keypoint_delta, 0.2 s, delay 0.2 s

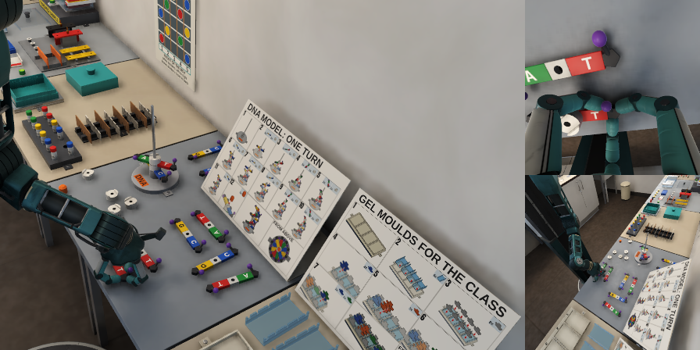R -246 1017 869, 0 100 0, -5 0 -100, 20, tips 0 -22 136, 12 7 136, -17 10 136. Base. Camera 1016, 5 61 79, 100 -8 0

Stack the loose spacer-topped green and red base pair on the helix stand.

R500491499498501485500501516t500503499i497498498m504498498 B500500500
